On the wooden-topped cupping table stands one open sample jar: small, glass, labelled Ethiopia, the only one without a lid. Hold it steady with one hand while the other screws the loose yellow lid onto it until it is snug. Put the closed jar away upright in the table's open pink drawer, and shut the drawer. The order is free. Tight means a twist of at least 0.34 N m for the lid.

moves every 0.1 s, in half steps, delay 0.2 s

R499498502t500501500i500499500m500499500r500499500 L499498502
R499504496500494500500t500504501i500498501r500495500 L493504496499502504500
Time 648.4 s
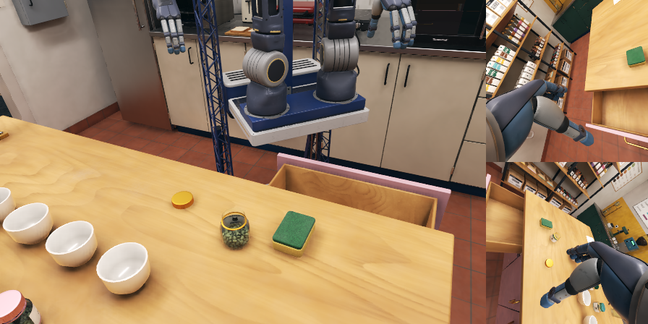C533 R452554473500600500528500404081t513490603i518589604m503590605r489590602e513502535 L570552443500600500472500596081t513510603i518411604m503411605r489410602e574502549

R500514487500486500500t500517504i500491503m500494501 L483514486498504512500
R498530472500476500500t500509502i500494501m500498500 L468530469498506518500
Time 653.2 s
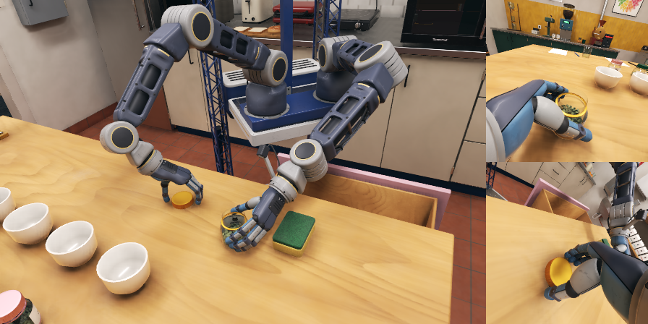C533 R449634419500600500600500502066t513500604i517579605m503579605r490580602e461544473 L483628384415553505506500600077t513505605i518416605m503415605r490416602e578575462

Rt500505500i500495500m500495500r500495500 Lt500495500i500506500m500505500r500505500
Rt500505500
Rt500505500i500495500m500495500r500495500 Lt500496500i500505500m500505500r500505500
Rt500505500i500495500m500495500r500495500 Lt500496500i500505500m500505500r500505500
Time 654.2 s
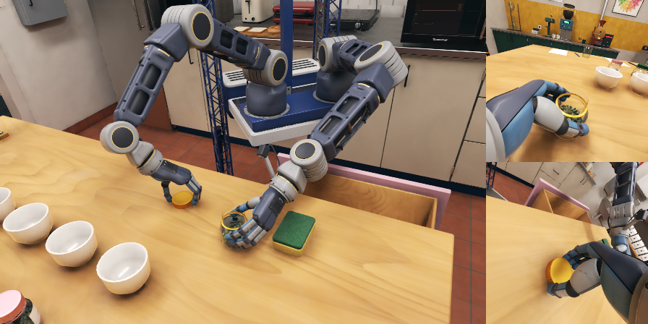C533 R449634419500600500600500502051t513506604i518570605m503569606r490568602e461544473 L483628384415553505506500600058t513497605i518428605m504425605r490427602e578575462

Rt503538489i499478496m500488497 Lt501467496i500516499m500510499r500504500
Rt503537488i499475494m501485496r500497500 Lt502459491i499521497m500512498r500505500
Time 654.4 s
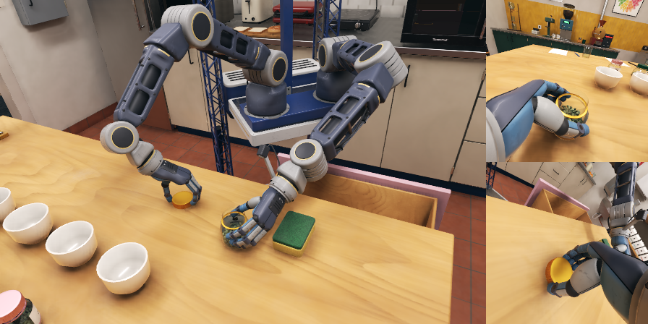C533 R449634419500600500600500502047t513510604i518570605m503570606r490565602e461544473 L483628384415553505506500600058t513498605i518429605m503425605r490427602e578575462

R499488502 L501494504t502461491r500506500
R501472503t503537488i499475495 L501488511t501461490i499522496m501513498
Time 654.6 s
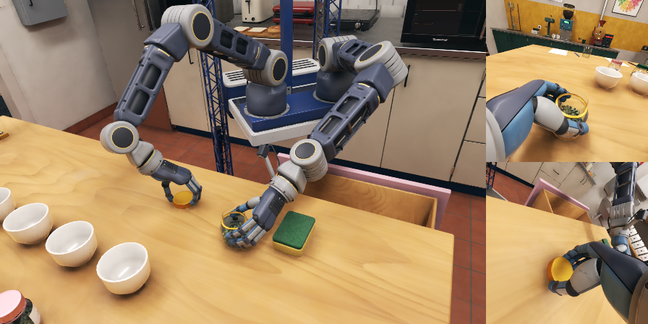C533 R449634419500600500600500502046t513511604i518570605m503570605r490565602e461544473 L483627384415553505506500600054t514495605i518430606m503426605r489427602e578575462

R501446503500496500500i499476495r500495499 L502484528r501507500
R501422503501488498500 L501486549
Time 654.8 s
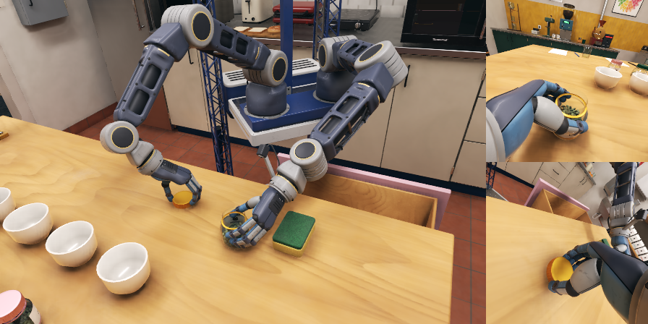C533 R449633419500600500600500502046t513511605i518569605m503570605r490564602e461543473 L483627384415553505506500600053t514493605i517430606m503426605r489427602e579574462

R504410499500478500500 L501492563
R509408497500472500500 L500494567
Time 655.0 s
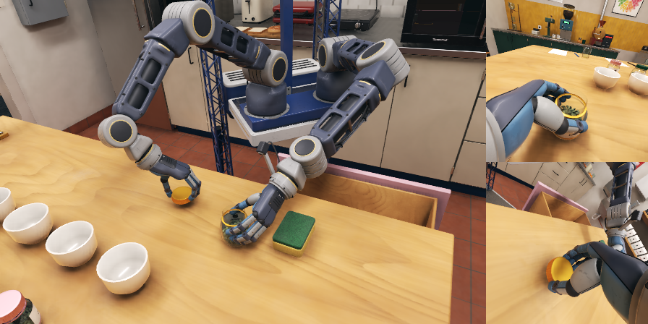C533 R449626419500600500600500505046t513511605i518569605m503570605r489563602e462540475 L483626388415553505506500600053t514493605i518430606m503426605r489427602e583573463

R529422486500468500500 L500498561
R553446473500466500500 L501502551
